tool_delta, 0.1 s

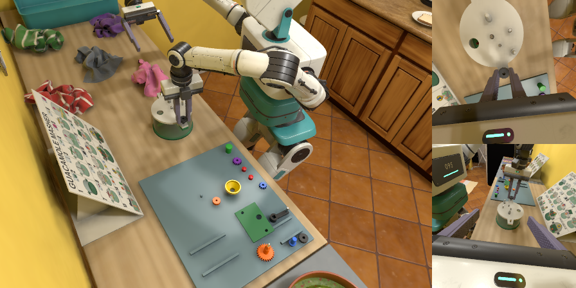R -199 652 1073, 49 43 -76, -84 0 -54, 128. L -73 774 792, 0 100 0, 93 -1 37, 25. Base. Camera 893, 4 75 66, 100 -6 0

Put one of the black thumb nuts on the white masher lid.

R500500500 L500500508500500500475 B500500500
